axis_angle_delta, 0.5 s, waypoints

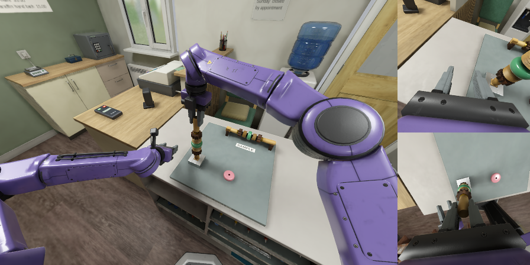R 546 41 283, 0 0 -100, -46 -89 0, 25. L 538 164 128, 81 -14 -58, -17 -98 0, 47. Base. Camera 133 5 607, 73 5 -68, 6 -100 0

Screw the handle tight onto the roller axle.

right position: -0.1 0.0 0.0; rotation: 0.00 0.01 -1.00 70.6; gripper: 0.0
left position: 0.0 0.0 0.0
base: 0.0 0.0 0.0
